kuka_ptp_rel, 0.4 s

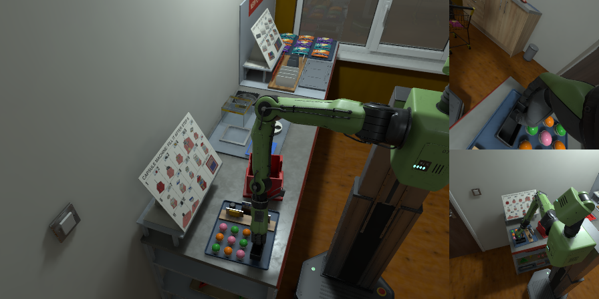R joints -62 76 100 -2 68, 231 -436 104, -11 4 -99, 98 19 -10, 26, tips 15 26 124, 21 67 125, 4 67 125, -12 68 122. Torso joints 877. Base. Camera 934 -295 1210, -68 -28 -67, -37 93 -2

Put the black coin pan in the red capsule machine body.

PTP_REL {A1 4.06, A2 -8.79, A3 -0.21, A4 -3.31, A5 -10.60}
GRIP(26.1)
